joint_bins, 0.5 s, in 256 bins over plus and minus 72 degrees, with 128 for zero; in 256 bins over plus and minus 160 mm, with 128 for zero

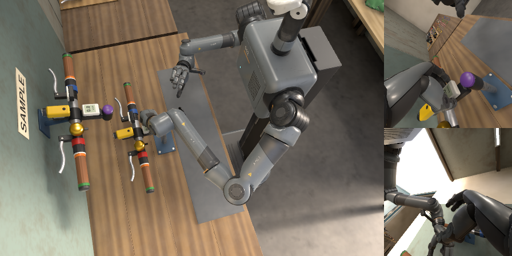R joints -28 24 0 128 143 -54 -100, 382 -86 1163, 48 87 -15, 8 13 99, 70, tips 17 3 124, 28 90 125, 6 90 125, -13 40 66. L joints 44 44 -55 114 60 -58 -22, 533 0 1059, 26 5 -96, -8 100 3, 35, tips 16 -19 124, 26 -70 125, 6 -70 125, -14 -43 56. Torso joints 819. Base. Camera 521 539 2210, -13 -39 -91, -97 25 3

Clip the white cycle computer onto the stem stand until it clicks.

128 128 128 128 128 128 128 187 128 128 128 128 128 128 128 128 128 128 128 128 128 128 128 128 128 128 128 124 127 141 129 128 118 129 128 118 129 128 128 130 128 128 128 128
